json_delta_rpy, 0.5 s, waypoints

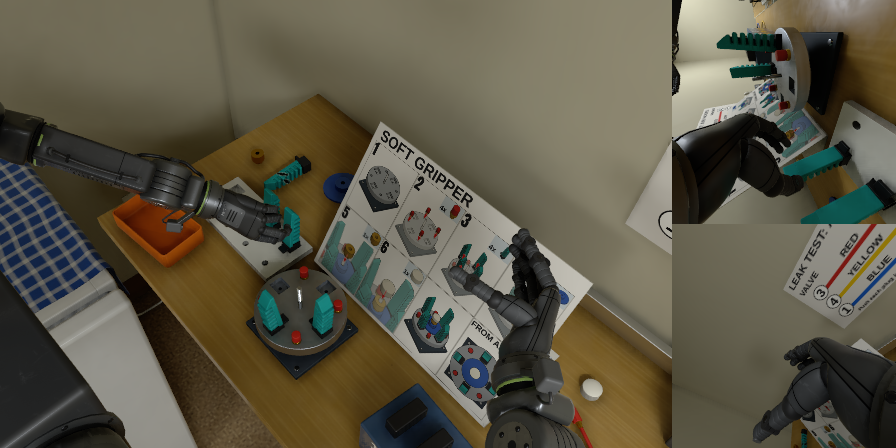R 515 -230 443, 17 97 17, 98 -15 -15, 81, tips 13 -10 103, 18 89 104, 3 90 105, -11 90 102, -24 88 86. L 535 183 111, 79 -1 -61, 1 100 0, 38, tips 13 -14 104, 20 -64 105, 5 -64 105, -8 -33 55, -18 -33 50. Base. Camera 118 -403 998, 43 45 -78, 72 -69 0

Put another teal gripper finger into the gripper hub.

{"right": {"position": {"x": 0.0, "y": 0.1, "z": 0.0}, "rotation": {"roll": 0.1, "pitch": 0.0, "yaw": 0.0}}, "left": {"position": {"x": 34.1, "y": -0.4, "z": -26.5}, "rotation": {"roll": -0.1, "pitch": 0.2, "yaw": -1.9}, "thumb": {"thumb_x": 0.1, "thumb_y": 0.3, "thumb_z": 0.0}, "index": {"index_x": 0.0, "index_y": -0.2, "index_z": 0.0}, "middle": {"middle_x": 0.0, "middle_y": -0.3, "middle_z": -0.2}, "ring": {"ring_x": 0.0, "ring_y": -0.1, "ring_z": -0.5}, "little": {"little_x": 0.2, "little_y": 0.0, "little_z": -0.8}}}
